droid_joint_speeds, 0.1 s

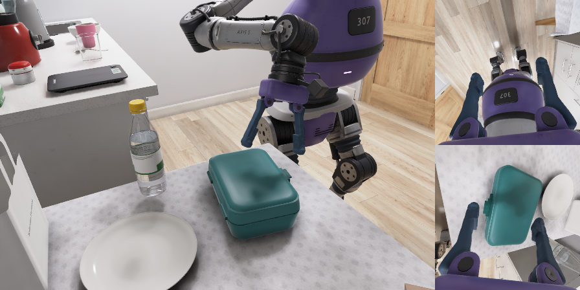R joints 29 61 -28 92 40 -85 23, 514 -557 129, 26 -36 -89, -19 -93 32, 100. L joints 110 2 -83 91 -70 97 -89, 372 -64 390, 0 0 -100, 0 -100 0, 100. Torso joints 248. Camera 983 -869 443, -81 33 -48, 41 91 -6

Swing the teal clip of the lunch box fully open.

[0.06, -0.07, -0.04, -0.02, -0.06, -0.04, 0.00, 0.00, 0.00, 0.00, 0.00, 0.00, 0.00, 0.00, 0.00, 0.00, 0.000]
